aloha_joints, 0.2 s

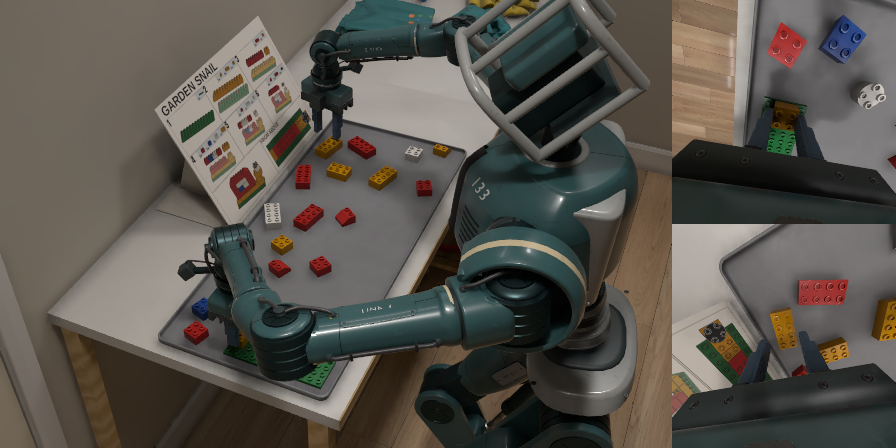R joints 84 62 -97 63 -87 78 -67, 503 -504 62, 0 1 -100, -93 38 1, 42. L joints 83 25 -100 83 85 -77 49, 504 106 37, 1 2 -100, -18 -98 -2, 30. Torso joints 357. Base. Camera 73 1073 1188, 19 -73 -65, -97 -25 -1
[1.455, 0.436, -1.748, 1.447, 1.477, -1.343, 0.850, 0.28, 1.462, 1.079, -1.691, 1.106, -1.511, 1.361, -1.161, 0.38, 0.357, 0.000, 0.000, 0.000]

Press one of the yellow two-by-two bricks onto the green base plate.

[1.463, 0.448, -1.741, 1.475, 1.479, -1.356, 0.864, 0.18, 1.468, 1.084, -1.690, 1.115, -1.513, 1.365, -1.158, 0.38, 0.356, 0.000, 0.000, 0.000]
